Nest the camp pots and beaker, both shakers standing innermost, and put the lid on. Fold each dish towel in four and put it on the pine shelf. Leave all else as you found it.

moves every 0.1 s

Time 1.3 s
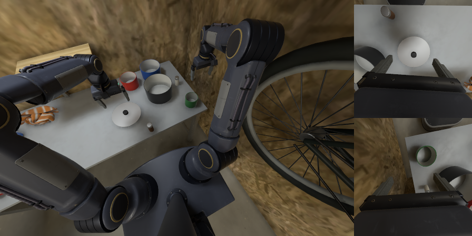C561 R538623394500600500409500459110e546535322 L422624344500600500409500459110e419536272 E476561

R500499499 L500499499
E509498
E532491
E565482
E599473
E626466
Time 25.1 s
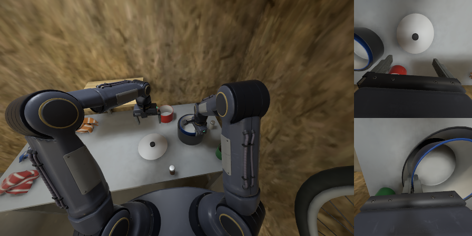C547 R533657358500600500465500594005e539541305 L462628360500600500400500490110e435540292 E495548

R500505499
R500505499
R500504499
R500504500
R500504500
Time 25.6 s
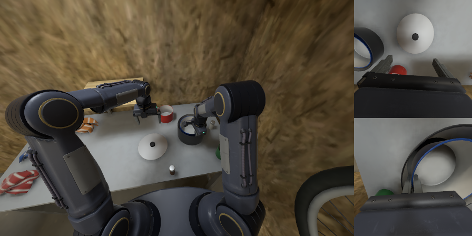C547 R533660358500600500465500594005e539542307 L462628360500600500400500490110e435540292 E495548

R500505499
R501505498
R501505498
R500498499500500500500
hold
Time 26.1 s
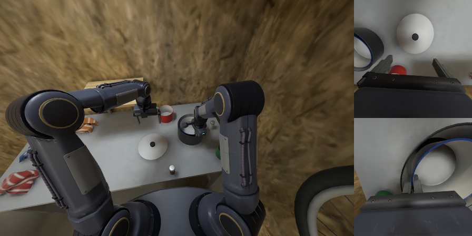C547 R533661359499600502465498594005e539543307 L462628360500600500400500490110e436540292 E495548

hold
R500499499500500500500
hold
hold
R501499499499500499510
R501499498499500499508
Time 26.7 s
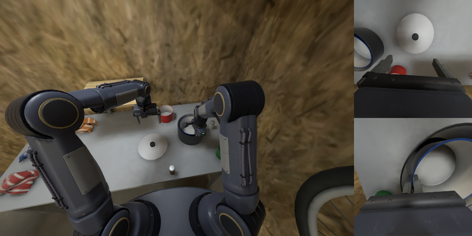C547 R533661359499600501465499594005e539543307 L462628360500600500400500490110e435540292 E495548

hold
hold
hold
hold
hold
hold
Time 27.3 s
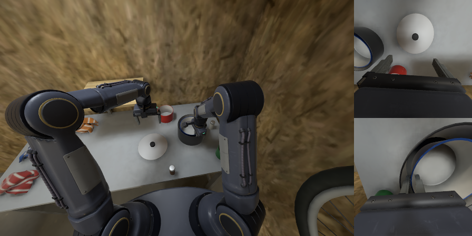C547 R533661358500600501465499594013e539543307 L462628360500600500400500490110e435540292 E495548

R500497499 L501500501500498500500
R500492499 L502501503500495500491
R500484500 L503502507500491500500
R500477500 L504504511500487500483
R500473500499500500500 L506505515500483500500
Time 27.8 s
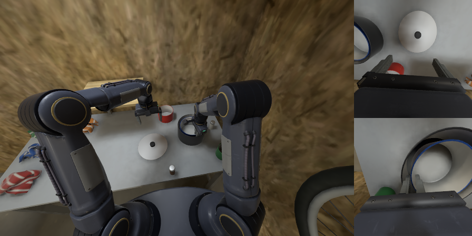C547 R533656359500600501465499594013e540540304 L463629363500600500402500479110e437541295 E495548

R500471499 L506506516500482500475
R502471498 L506506517501481500500
R505473496500498500503 L506506516501482500493
R514479491500494500500 L507505516501482500500
R523487485500491500506 L506505516500482500492
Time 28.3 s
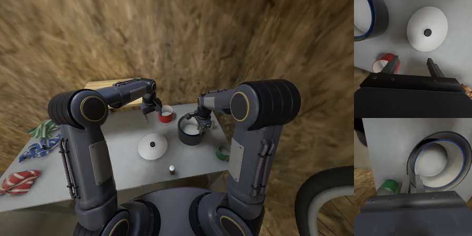C547 R537642356500600500460500592013e544535296 L466633373500600500416500446071e443546302 E495548

R533494479500488500500 L506505516500482500500
R538498477500485500509 L506506516500482500492
R541499475500484500500 L507506516501481500500
R541499474500484500503 L506506517501481500492
R541499473500484500500 L506505517501482500500
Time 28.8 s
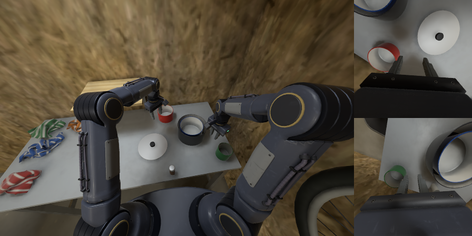C547 R557641345499600500437500578025e559531286 L469636382500600500438500421054e449552309 E495548

R540500474500484500503 L505506516500482500492
R540500475499485499500 L506506515500482500500
R539501475499486499500 L506506516500482500493
R536506477500487500500 L506505516501482500500
R532514481500490500500 L506506517501482500494
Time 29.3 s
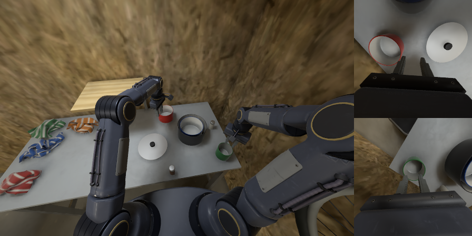C547 R576643333499600500420499560028e571530276 L472639391500600500467500406033e455560316 E495548

R525524486500494499500 L506510516500484500500
R517530490500497499503 L505516517500486500500
R510525494 L505523516500491500500
R506516496 L505527515501495500500
R503507498 L504523511
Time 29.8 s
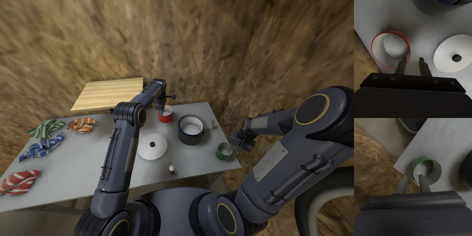C547 R584655330500600500417500556031e571533284 L475650399499600500484500401033e460573323 E495548

L502516507
L500507502
L499502500
hold
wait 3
R498499499 L499499498
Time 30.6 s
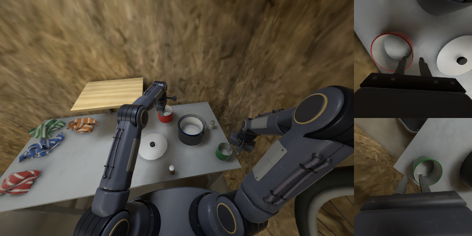C547 R584655330500600500417500556031e571533285 L476653401500600500484500401033e461577325 E495548

L499498498
L499498498
R499499500
hold
hold
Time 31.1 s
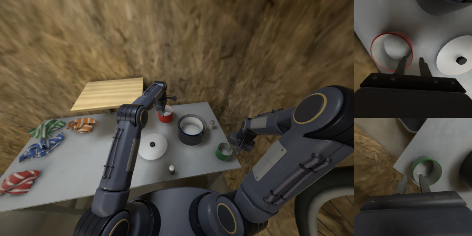C547 R583655330500600500417500556031e571533285 L475652400500600500484500401033e460577325 E495548

R499500499 L499500499
R499503499 L499503499
R499505498 L499505499
R500505498 L499506499
R500505499 L499505499
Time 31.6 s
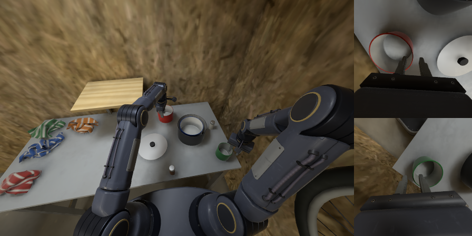C547 R584657330500600500418500557031e571534286 L475655400499600500484500401033e460577325 E495548

R500505499500500500500 L500506499500500499500
R499505499 L500506499
R499505499 L499506499
R499505499 L499505498
R500505499 L499505498
